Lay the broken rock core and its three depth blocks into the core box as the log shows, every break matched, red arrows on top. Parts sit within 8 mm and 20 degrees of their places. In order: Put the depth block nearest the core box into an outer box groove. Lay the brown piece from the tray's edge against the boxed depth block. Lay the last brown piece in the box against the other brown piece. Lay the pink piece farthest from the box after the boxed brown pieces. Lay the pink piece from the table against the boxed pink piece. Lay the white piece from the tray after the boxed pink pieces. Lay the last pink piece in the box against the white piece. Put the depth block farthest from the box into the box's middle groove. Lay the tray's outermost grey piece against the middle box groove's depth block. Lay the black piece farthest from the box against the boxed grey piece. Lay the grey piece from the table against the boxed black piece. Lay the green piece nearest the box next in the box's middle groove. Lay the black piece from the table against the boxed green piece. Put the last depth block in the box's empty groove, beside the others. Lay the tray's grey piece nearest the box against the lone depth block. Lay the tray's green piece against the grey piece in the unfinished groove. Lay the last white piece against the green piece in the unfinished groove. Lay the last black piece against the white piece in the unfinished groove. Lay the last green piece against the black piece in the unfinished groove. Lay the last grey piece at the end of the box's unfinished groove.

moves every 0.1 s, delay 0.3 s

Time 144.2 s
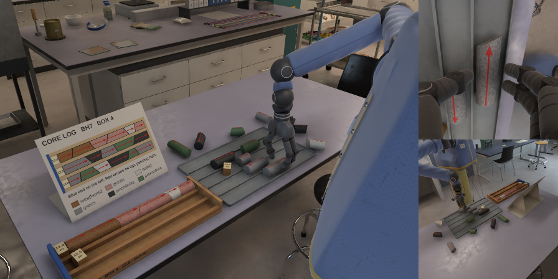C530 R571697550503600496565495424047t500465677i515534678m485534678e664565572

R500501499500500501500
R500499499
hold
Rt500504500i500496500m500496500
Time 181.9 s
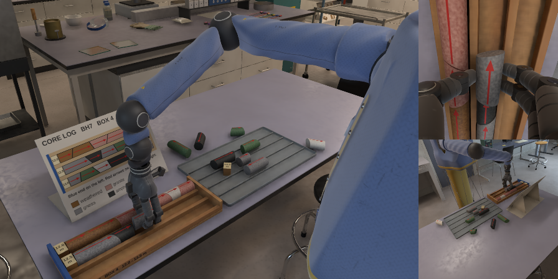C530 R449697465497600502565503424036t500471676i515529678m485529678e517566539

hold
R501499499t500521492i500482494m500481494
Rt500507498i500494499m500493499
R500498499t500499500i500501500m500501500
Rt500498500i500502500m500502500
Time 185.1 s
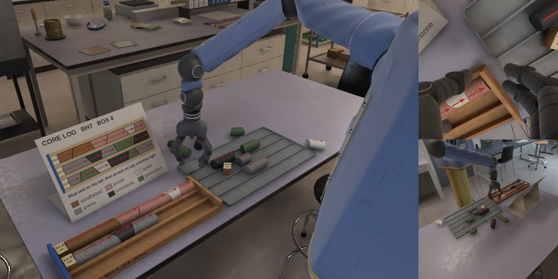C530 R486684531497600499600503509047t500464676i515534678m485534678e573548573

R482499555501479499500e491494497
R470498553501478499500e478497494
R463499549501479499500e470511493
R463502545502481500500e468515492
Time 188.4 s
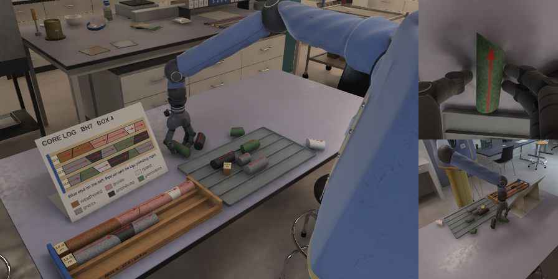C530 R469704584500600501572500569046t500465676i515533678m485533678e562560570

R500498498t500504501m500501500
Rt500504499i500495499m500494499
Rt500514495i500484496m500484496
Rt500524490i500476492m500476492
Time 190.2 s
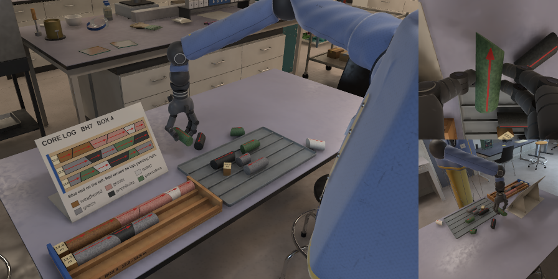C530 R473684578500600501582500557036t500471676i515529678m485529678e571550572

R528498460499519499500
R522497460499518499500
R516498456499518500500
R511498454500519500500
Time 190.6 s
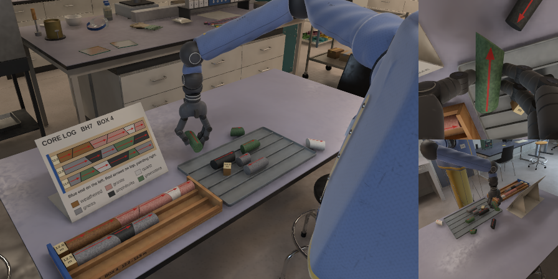C530 R487682563499600501595500532036t500471676i515529678m485529678e583549576

R503498452499519499500e486504497
R494498451499518500500e476503494
R487497451499518500500
R484497453500518500500
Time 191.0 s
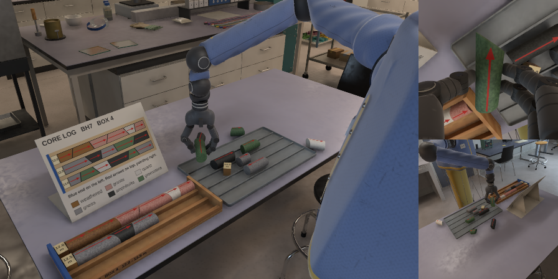C530 R493683545500600501600500505036t500471676i515529678m485529678e587552577

R483498455500519500500
R482498456500519500500e465505488
R481497455499519500500e465505487
R481497455499518500500e467506487
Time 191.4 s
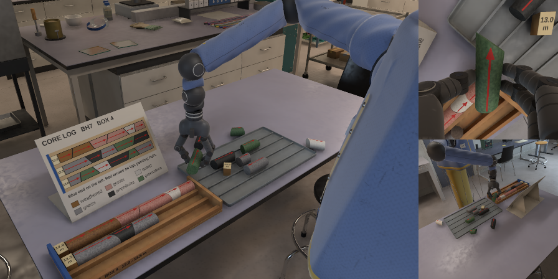C530 R487682525500600501598500479036t500471676i515529678m485529678e575553574

R482497456499518500500e466508485
R483498456500518500500e466509484
R482498457500518501500
R484503458500518501500
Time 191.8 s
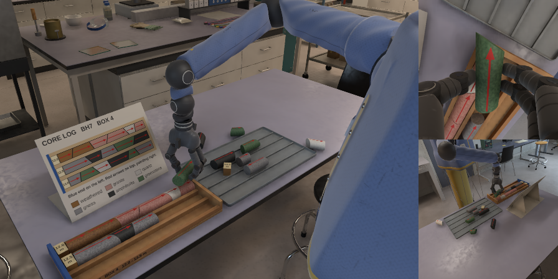C530 R479683507500600500588500453036t500471676i515529678m485529678e560555569

R483503462500516501500
R486509466500513500500e471510482
R491512476500509500500
R495511487
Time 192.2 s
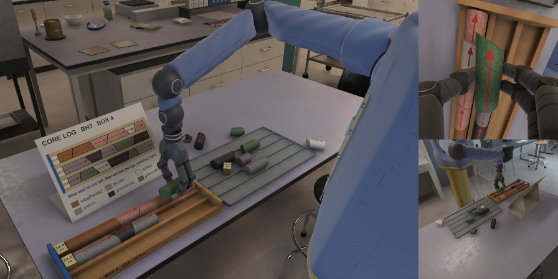C530 R472683490500600500573500431036t500471676i515529678m485529678e546559561

R499507495
hold
R501497499
R501497498500501500500
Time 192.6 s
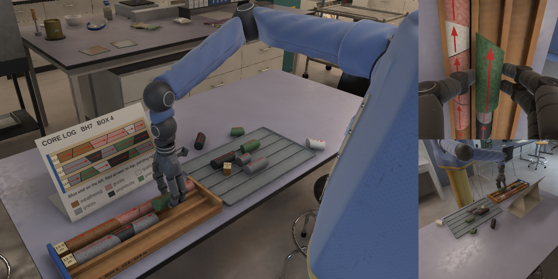C530 R468689481501600500565500424036t500471676i515529678m485529678e536563555

hold
hold
R500505500501500501500
R500512500502500502500
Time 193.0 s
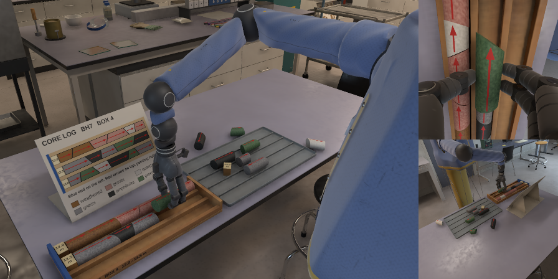C530 R468689481500600500564500424036t500471676i515529678m485529678e536564555

R499515499502500502500
R498513497502500503500
R497511496
R497508495501501501500
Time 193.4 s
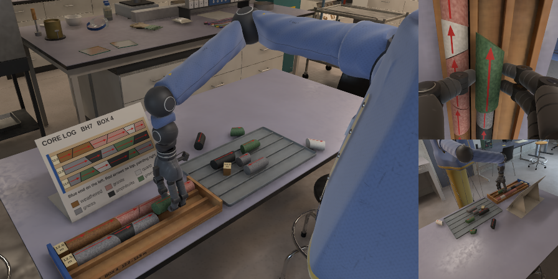C530 R468693481499600501564502424036t500471676i515529678m485529678e536566555

R498502497501501501500
hold
hold
R501498499
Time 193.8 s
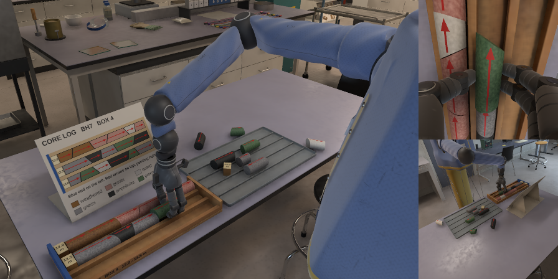C530 R467698480497600503564504423036t500471676i515529678m485529678e534570553

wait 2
R500498499t500522492i500482495m500482494
Rt500508498i500494499m500494499
Rt500499500i500501500m500501500
Rt500498500i500502500m500502500
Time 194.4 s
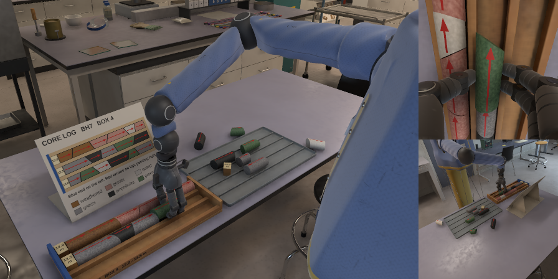C530 R467698480496600503564505423036t500471676i515529678m485529678e534570553

Rt500497500i500503500m500503500
Rt500496500i500503500m500504500
Rm500503500
Rt500496500
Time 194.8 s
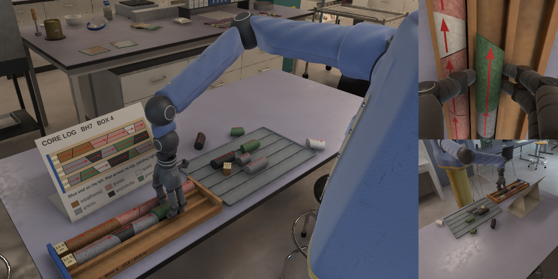C530 R467698480496600503564505423039t500469676i515531678m485531678e534570553

R500499499t500496500
hold
Rt500495501
R500498499t500495501
R500496499
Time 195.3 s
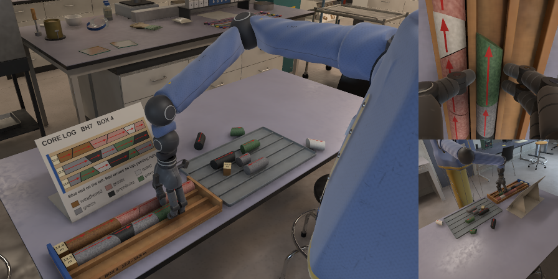C530 R467698480496600503564505423044t500468675i515534678m485534678e534570553

R500487500t500495501
R501477501t500495501e503484503
R505470509500503500500t500498501m500501500
R511469520500508499500t500501500
R517476533500517499500i500501500
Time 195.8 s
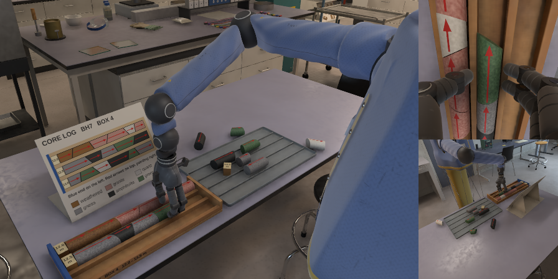C530 R467695481496600503564505423048t500464676i515534678m485534678e534569554

R521485542500525499500
R524494546499529499500
R523497547499530500500
R523499547500530500500
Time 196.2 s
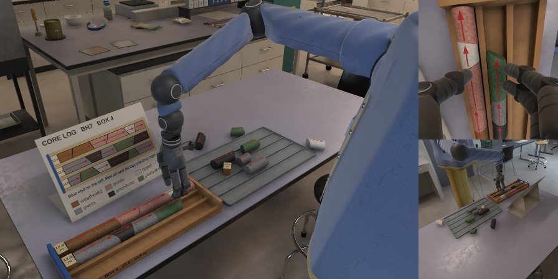C530 R472684491497600504549505413049t500463677i515534678m485535678e542561559

R523499547500530499500
R523499547500530499500
R523498546500530500500
R523498546500530500500
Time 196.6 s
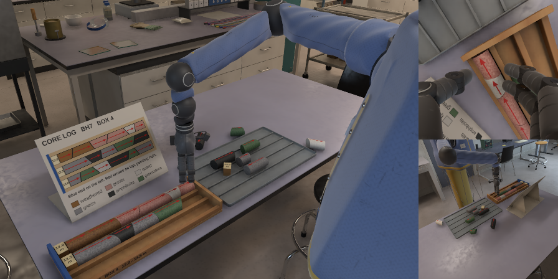C530 R482684511499600503508503400049t500464676i515534678m485535678e561562569

R523499547500530500500
R520499548500529500500
R517499550500529500500
R511498550500529500500
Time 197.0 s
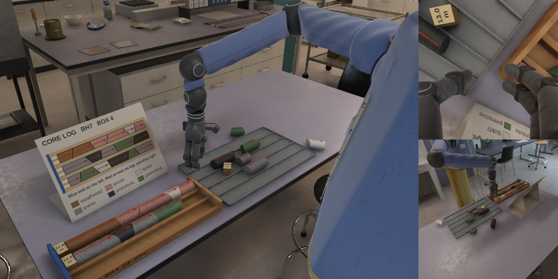C530 R491684532501600502465502406049t500464676i515534678m485535678e580564576

R507499552500530500500
R501498551500530501500
R497498551501530501500
R494498551501530501500
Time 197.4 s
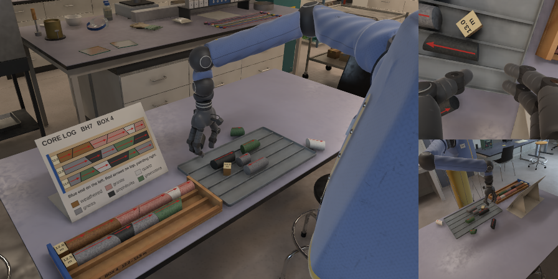C530 R497684553502600501429502430049t500464676i515534678m485535678e594566579

R491498551501530501500
R489500552501530501500e484477499
R490502549501528501500e481477498
R491504548501526501500
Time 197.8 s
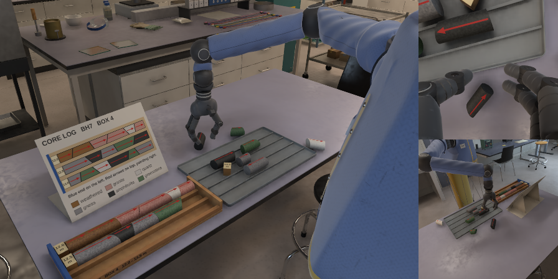C530 R496684575501600499406501467049t500464676i515534678m485535678e599567579

R494511539501521501500
R497516523501513500500
R497514510501507500500
R499508501
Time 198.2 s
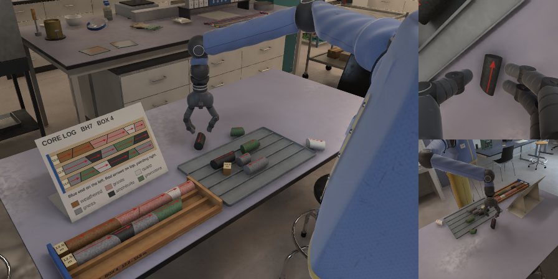C530 R492686596501600499400501505049t500464676i515534678m485535678e593562579

R500502499
hold
hold
R500507498501500501500
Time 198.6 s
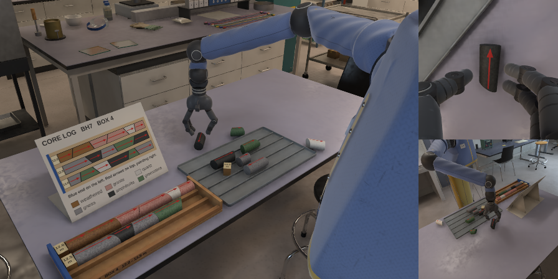C530 R491692601501600499401501515049t500464676i515534678m485535678e590566578

R500516498
R500522498
R500522498501499500500
R500518498
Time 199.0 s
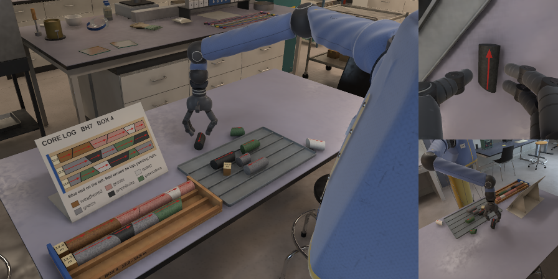C530 R491694600500600500401500515049t500464676i515534678m485535678e590566578

R500513498e493508498
R500505498e497503498
Re497503499
R500498499
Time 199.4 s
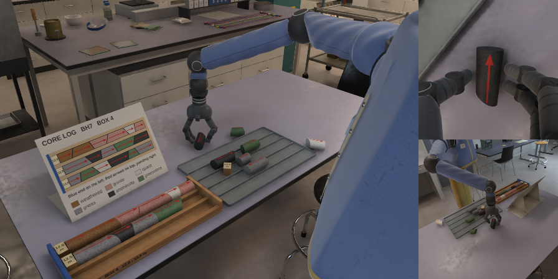C530 R491703600500600500401500514049t500464676i515534678m485535678e588571577

hold
Rt500504500i500496500m500495500
Rt500505500i500495500m500494500
Ri500495500
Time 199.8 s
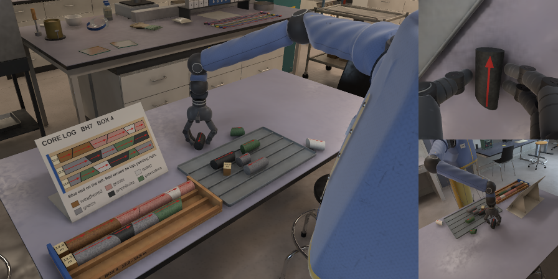C530 R491704600500600501401500514049t500464676i515534678m485535678e587572577

Rt500505500i500495500m500494500
Rt500499500i500495500m500498500
Rt500505499i500496499m500495499
Rt500517495i500488496m500487496
Rt500528490i500480493m500479493
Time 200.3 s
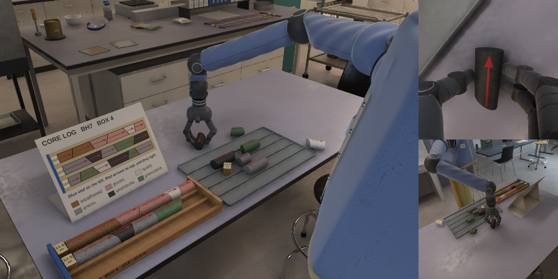C530 R490704600500600501401500514040t500467677i515529679m485529679e587572577

Rt500530488i500478492m500477492
Rt500530488i500477492m500476492
R500496499
R500488499i500476492
R501478498
R501466498500498501500
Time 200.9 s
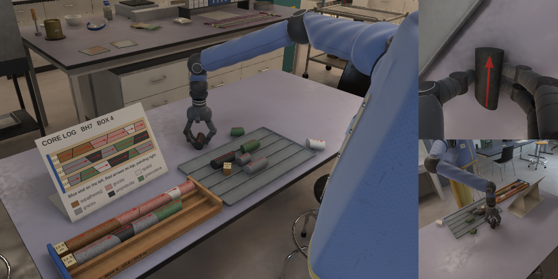C530 R490704600500600501401500514036t500470676i515528678m485528678e587572577

R501458496500494500500e507482501
R503461489500489500500e506481502
R503470481500484499500
R505480476500482499500
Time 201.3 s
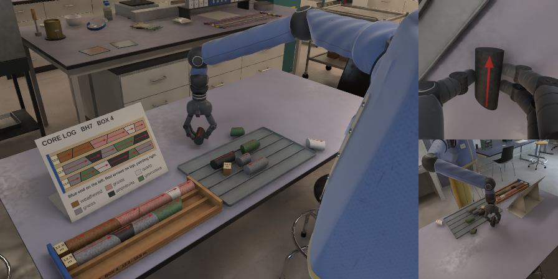C530 R491695600499600501401499512036t500470676i515528678m485528678e590569578

R505486473500481500500
R506491471499481500500
R506494470499481499500
R506496470500481499500e502496501
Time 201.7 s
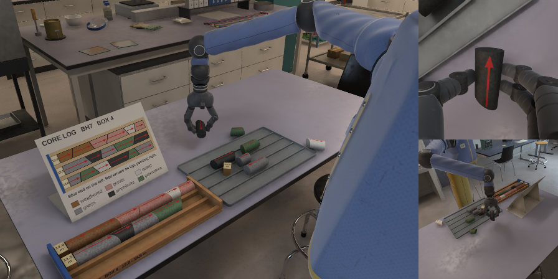C530 R492684592499600501401499489036t500470676i515528678m485528678e594562579

R506497470500481500500e502495500
R506497470499481500500
R506497470499481500500
R507498470500481499500
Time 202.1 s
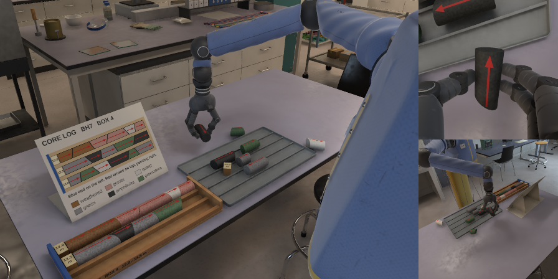C530 R494683581499600501408500462036t500470676i515528678m485528678e597560579

R506497470500481499500
R505497470500481500500
R504498470499482500500
R503498469499481500500e495498499
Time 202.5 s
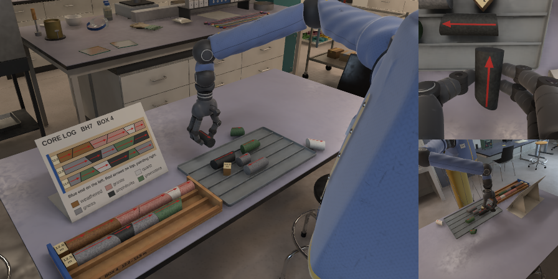C530 R497683568499600501422500438036t500470676i515528678m485528678e598558579

R501497469500481500500e493497499
R500497470500481500500e490498498
R500498470499482499500
R499498469499482499500
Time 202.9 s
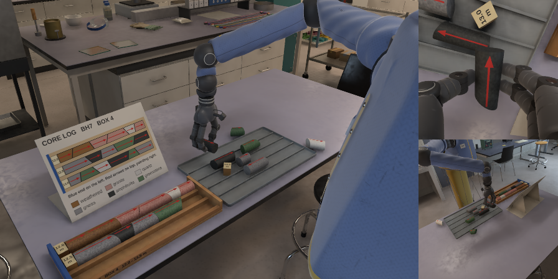C530 R498683556499600500442499419036t500470676i515528678m485528678e597558579

R498498469500481500500
R497497469500481500500
R496497470500481500500
R494497470499481500500e483498496
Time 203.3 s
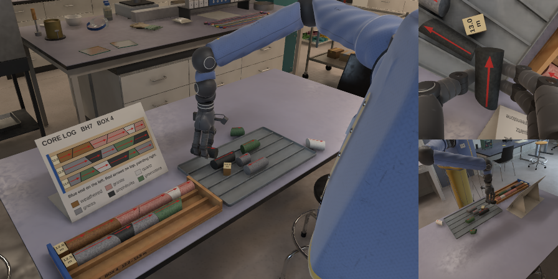C530 R498683544500600500465499406036t500470676i515528678m485528678e593557579

R493497471499481500500e481498495
R493497470500481500500e480498495
R493497470500482500500e480497495
R494498470500482500500
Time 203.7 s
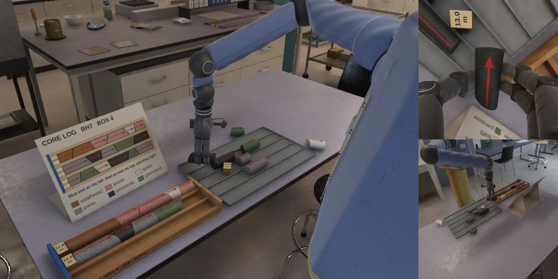C530 R496683532500600499493499400036t500470676i515528678m485528678e586556577

R493498471500481500500
R493497471500481500500
R493498470500481500500
R493499470500481500500
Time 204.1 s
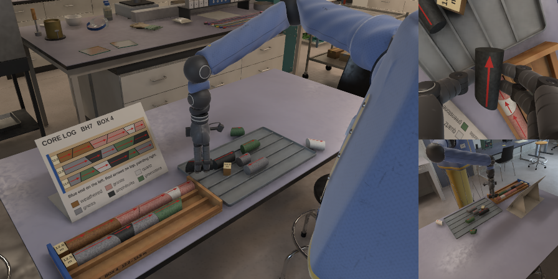C530 R493683520500600499520499402036t500470676i515528678m485528678e577555575

R493501471500482500500e477501491
R493503470500483500500e477501491
R494506470500484500500e475504489
R496510477500488500500e480507491
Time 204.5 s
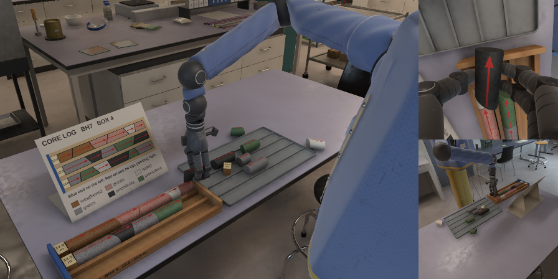C530 R489683508500600499546500411036t500470676i515528678m485528678e567555572

R497511486500493500500
R499506494
hold
hold
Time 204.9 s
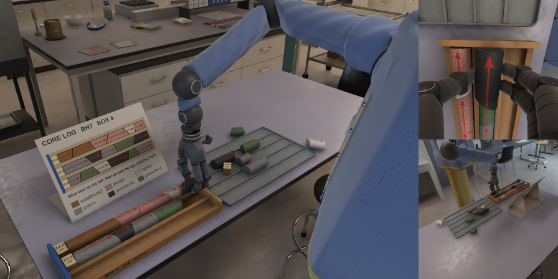C530 R487687497500600500563500422036t500470676i515528678m485528678e557556567

hold
R501500500502499501500
R501501501505498502500
R501503500508499498500
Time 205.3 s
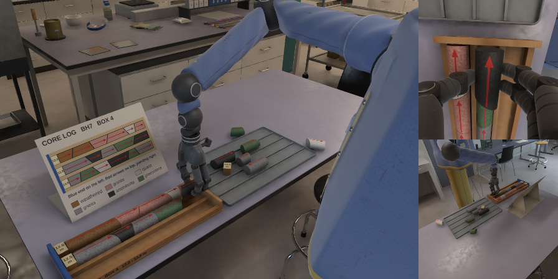C530 R487689497500600499564499423036t500470676i515528678m485528678e556557567

R499503498508500494500
R496502496506500494500
R496500496
R499500497
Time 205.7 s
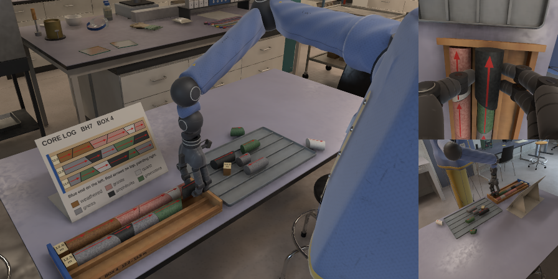C530 R487690497501600507565504424036t500470676i515528678m485528678e552557565

R501501499499500502500
R502503500496500505500
R502505500494500507500
R502508500495500506500
